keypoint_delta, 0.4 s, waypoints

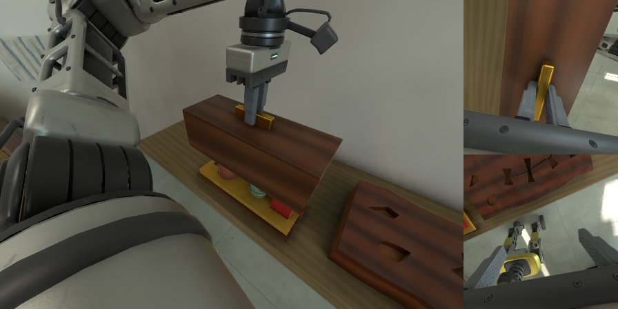R 372 24 -81, 0 100 0, 64 0 -77, 110. L 44 159 298, -1 100 1, -65 0 -76, 15. Base. Head 50 41. Camera 403, 0 66 75, 100 0 0

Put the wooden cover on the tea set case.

R500500500 L502548500509501509490501487 B500500500 E500499
